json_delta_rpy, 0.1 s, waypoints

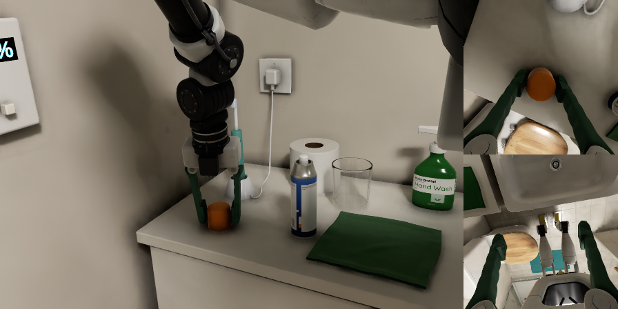R 429 62 391, 0 0 -100, 0 -100 0, 124. L 491 729 25, 16 6 -99, 34 -94 0, 47. Camera -144 325 408, 82 47 -33, 48 -87 -6

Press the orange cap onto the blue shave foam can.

{"right": {"position": {"x": -0.1, "y": 0.0, "z": 0.1}}, "left": {"position": {"x": 0.0, "y": 0.1, "z": -0.5}, "rotation": {"roll": 0.1, "pitch": -0.4, "yaw": 0.0}, "grip": 0.29}}
